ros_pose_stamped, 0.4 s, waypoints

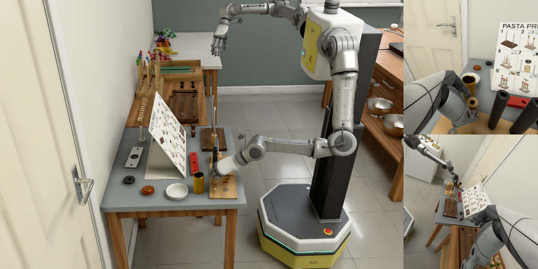R 503 -419 374, 0 0 -100, 50 87 0, 104, tips 9 -10 133, 25 112 135, 6 113 135, -11 113 131. L 589 380 77, 29 -50 -82, -87 -50 0, 11, tips 15 -31 134, 17 -70 135, 7 -47 75, -11 -44 67. Base. Camera 684 1612 1007, -3 -86 -51, -100 3 0
right_pose: {position: {x: 0.5027, y: -0.4187, z: 0.3738}, orientation: {x: -0.258, y: -0.966, z: -0.001, w: 0.001}}
right_gripper: {position: 0.1037}
right_thumb: {thumb_x: 0.0087, thumb_y: -0.0101, thumb_z: 0.1330}
right_index: {index_x: 0.0249, index_y: 0.1123, index_z: 0.1349}
right_middle: {middle_x: 0.0065, middle_y: 0.1127, middle_z: 0.1353}
right_ring: {ring_x: -0.0114, ring_y: 0.1132, ring_z: 0.1313}
left_pose: {position: {x: 0.5888, y: 0.3796, z: 0.0766}, orientation: {x: 0.826, y: -0.477, z: 0.260, w: 0.150}}
left_gripper: {position: 0.0112}
left_thumb: {thumb_x: 0.0154, thumb_y: -0.0310, thumb_z: 0.1337}
left_index: {index_x: 0.0172, index_y: -0.0696, index_z: 0.1350}
left_middle: {middle_x: 0.0071, middle_y: -0.0471, middle_z: 0.0751}
left_ring: {ring_x: -0.0106, ring_y: -0.0436, ring_z: 0.0668}
base: {forward: 0.0000, left: 0.0000, turn_left: 0.000}

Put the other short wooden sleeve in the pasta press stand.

right_pose: {position: {x: 0.5023, y: -0.4189, z: 0.3739}, orientation: {x: -0.258, y: -0.966, z: -0.001, w: 0.001}}
right_thumb: {thumb_x: 0.0088, thumb_y: -0.0099, thumb_z: 0.1331}
right_index: {index_x: 0.0249, index_y: 0.1122, index_z: 0.1349}
right_middle: {middle_x: 0.0065, middle_y: 0.1127, middle_z: 0.1354}
right_ring: {ring_x: -0.0114, ring_y: 0.1130, ring_z: 0.1314}
left_pose: {position: {x: 0.5888, y: 0.3795, z: 0.1608}, orientation: {x: 0.826, y: -0.477, z: 0.260, w: 0.150}}
left_gripper: {position: 0.0000}
left_thumb: {thumb_x: 0.0153, thumb_y: -0.0388, thumb_z: 0.1319}
left_index: {index_x: 0.0173, index_y: -0.0622, index_z: 0.1332}
left_middle: {middle_x: 0.0071, middle_y: -0.0472, middle_z: 0.0709}
left_ring: {ring_x: -0.0106, ring_y: -0.0446, ring_z: 0.0628}
base: {forward: 0.0007, left: 0.0000, turn_left: 0.000}
